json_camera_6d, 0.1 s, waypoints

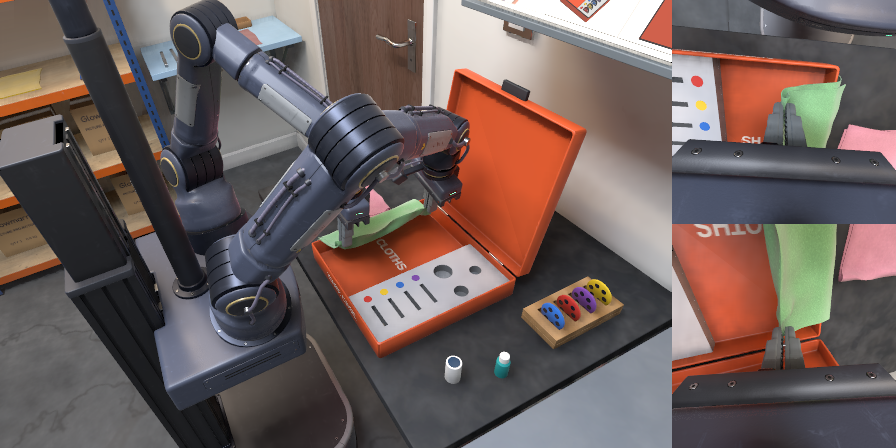R 205 -41 1000, 6 55 83, -45 -73 52, 2. L 20 31 947, 1 77 64, -43 -58 70, 2. Base. Camera 725, -10 -75 -65
{"right": {"position": [0.205, -0.041, 1.000], "rotation": [-0.889, 0.411, -0.203, -0.454, -0.727, 0.515], "gripper": 0.002}, "left": {"position": [0.020, 0.031, 0.947], "rotation": [-0.903, 0.282, -0.324, -0.429, -0.576, 0.696], "gripper": 0.002}, "base": [0.000, 0.000, 0.000]}

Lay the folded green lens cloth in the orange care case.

{"right": {"position": [0.217, -0.012, 0.995], "rotation": [-0.890, 0.410, -0.197, -0.454, -0.765, 0.457], "gripper": 0.000}, "left": {"position": [0.032, 0.059, 0.942], "rotation": [-0.904, 0.284, -0.319, -0.427, -0.636, 0.643], "gripper": 0.000}, "base": [0.000, 0.000, 0.000]}
